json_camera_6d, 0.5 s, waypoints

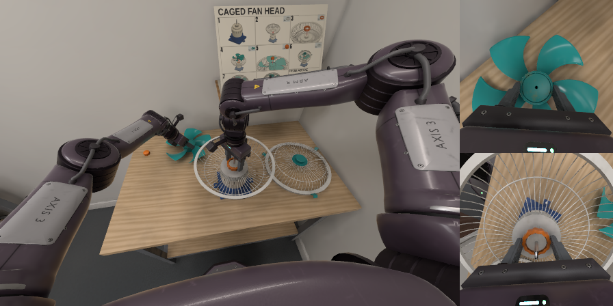R 17 38 594, 0 65 76, -65 -58 50, 57. L -228 -50 832, 31 30 90, 76 49 -42, 65. Base. Head -10 49. Camera 632, 0 -65 -76
{"right": {"position": [0.017, 0.038, 0.594], "rotation": [-0.763, 0.491, -0.420, -0.646, -0.575, 0.501], "gripper": 0.057}, "left": {"position": [-0.228, -0.050, 0.832], "rotation": [0.565, -0.822, 0.076, 0.764, 0.486, -0.425], "gripper": 0.065}, "base": [0.000, 0.000, 0.000], "head": [-0.173, 0.851]}

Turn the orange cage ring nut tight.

{"right": {"position": [0.018, 0.039, 0.594], "rotation": [-0.950, -0.233, 0.206, 0.311, -0.722, 0.618], "gripper": 0.047}, "left": {"position": [-0.228, -0.050, 0.832], "rotation": [0.566, -0.821, 0.077, 0.764, 0.488, -0.422], "gripper": 0.055}, "base": [0.000, 0.000, 0.000], "head": [-0.173, 0.851]}
